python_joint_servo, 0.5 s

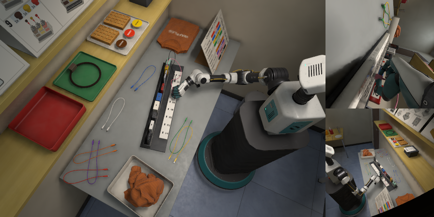R joints 3 35 103 67 -40 -106, 553 -333 70, 87 -18 -46, 20 98 -1, 5, tips 18 33 106, 18 59 108, 6 45 63, -10 43 57, -22 41 51. Torso joints 366. Base. Camera 687 436 1352, -5 -45 -89, -100 6 2
arm.servo_j([0.056, 0.605, 1.799, 1.162, -0.701, -1.850])
arm.gripper.move(0.005)
arm.move_thumb(0.018, 0.033, 0.106)
arm.move_index(0.018, 0.059, 0.108)
arm.move_middle(0.006, 0.045, 0.063)
arm.move_ring(-0.010, 0.043, 0.057)
arm.move_little(-0.022, 0.041, 0.051)
torso.move(0.366)
base.move(0.000, 0.000, 0.000)

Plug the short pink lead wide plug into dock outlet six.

arm.servo_j([0.053, 0.570, 1.797, 1.083, -0.698, -1.822])
arm.gripper.move(0.000)
arm.move_thumb(0.018, 0.036, 0.105)
arm.move_index(0.019, 0.054, 0.105)
arm.move_middle(0.006, 0.045, 0.064)
arm.move_ring(-0.010, 0.043, 0.056)
